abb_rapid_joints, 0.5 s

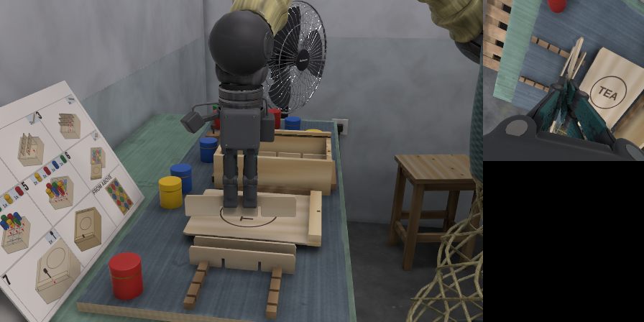R joints 126 -6 45 81 -39 -58 67, 760 198 149, 1 0 -100, -18 -98 0, 3. Torso joints 596. Base. Camera 857 827 469, -14 -91 -38, -99 16 -1
MoveAbsJ [126.0,-5.8,44.9,81.3,-38.9,-58.4,67.0], vmax, fine, tool0;
g_MoveTo 3.2;
Set_torso [596.5];
Set_base [0.0,0.0,0.0];

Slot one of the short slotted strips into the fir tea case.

MoveAbsJ [128.0,5.6,46.0,93.2,-46.9,-57.7,47.0], vmax, fine, tool0;
g_MoveTo 0.0;
